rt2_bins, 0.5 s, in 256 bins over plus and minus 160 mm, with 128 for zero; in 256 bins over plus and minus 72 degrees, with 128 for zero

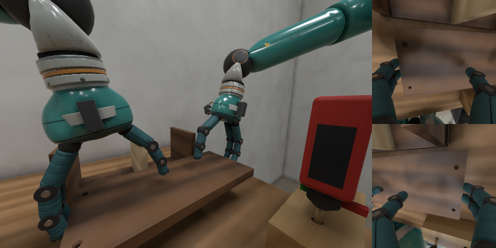R 375 -278 97, -1 31 -95, 0 -95 -31, 102, tips 0 -59 146, 12 60 146, -12 60 146. L 374 -68 92, 1 -21 -98, 0 -98 21, 122, tips 0 70 146, 12 -70 146, -12 -69 146. Base. Camera 176 -52 215, 82 -56 -14, -56 -83 0

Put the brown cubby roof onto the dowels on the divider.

0 107 132 205 128 128 127 80 128 128 128 128 127 127 128 128 128 106 133 205 128 128 128 38 128 128 128 128 129 129 128 128 128 128 128 128
